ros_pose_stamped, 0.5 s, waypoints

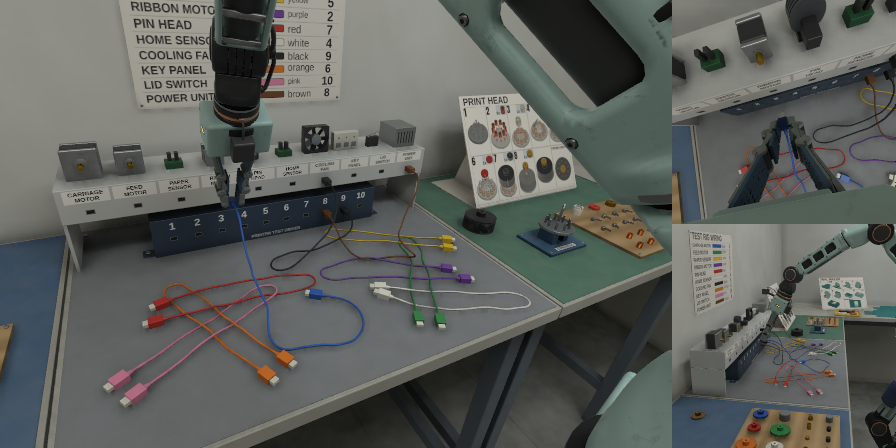R 693 -25 953, 41 -10 -91, -23 -97 0, 15. Base. Camera 86 258 1263, 66 -58 -49, -63 -77 6
pose: {position: {x: 0.6935, y: -0.0248, z: 0.9526}, orientation: {x: 0.970, y: -0.114, z: 0.213, w: 0.027}}
gripper: {position: 0.0146}
base: {forward: 0.0000, left: 0.0000, turn_left: 0.000}

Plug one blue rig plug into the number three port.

pose: {position: {x: 0.7280, y: -0.0230, z: 0.8746}, orientation: {x: 0.969, y: -0.108, z: 0.222, w: 0.023}}
gripper: {position: 0.0000}
